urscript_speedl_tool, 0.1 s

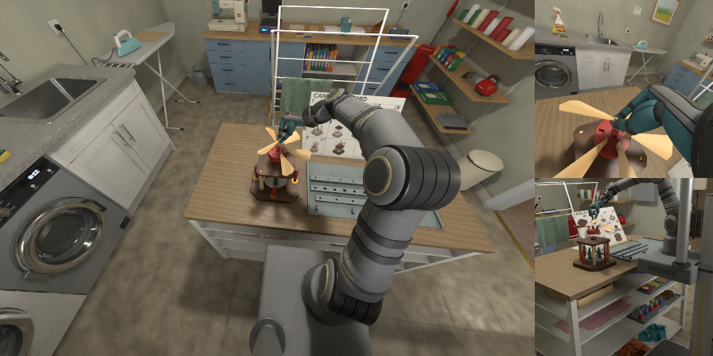R 46 434 481, -44 86 -27, -57 -3 82, 0, tips 13 31 105, 14 43 105, 5 38 53. Base. Camera 709, 0 81 58, 100 0 0

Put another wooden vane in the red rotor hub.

speedl(in_tool([0.017, 0.003, 0.078, 0.23, 0.04, -0.41]), a=5)
rq_move(255)
set_thumb([0.000, 0.000, 0.000])
set_index([-0.008, 0.001, 0.010])
set_middle([0.000, 0.000, 0.000])
set_base([0.000, 0.000, 0.00])
